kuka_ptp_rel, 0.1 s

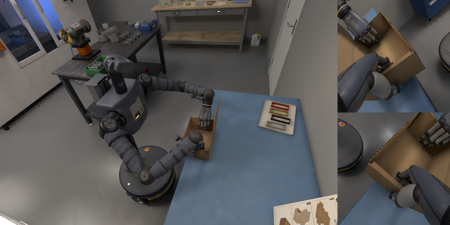R joints 61 28 -51 91 77 -100 -43, 520 -121 847, 2 -31 -95, -11 94 -31, 5, tips 17 42 123, 22 62 125, 4 61 124, -13 58 121, -28 60 110. L joints 55 39 -47 94 93 -85 -49, 513 137 847, -1 -1 -100, 5 100 -1, 30, tips 16 -30 123, 21 -75 125, 4 -75 125, -12 -76 122, -27 -74 109. Torso joints 589. Base. Camera 691 -714 1783, -33 66 -67, 93 34 -12

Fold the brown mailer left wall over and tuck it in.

R: PTP_REL {A1 -0.02, A2 0.03, A3 0.01, A4 -0.03, A5 0.01, A6 0.02, A7 -0.06}
R: GRIP(0.0)
L: PTP_REL {A1 -0.05, A2 0.17, A3 0.06, A4 -0.08, A5 0.11, A6 -0.06, A7 -0.22}
L: GRIP(12.3)
L: SET_thumb({thumb_x 0.0, thumb_y -1.0, thumb_z -0.3})
L: SET_little({little_x -0.4, little_y 1.5, little_z 0.0})
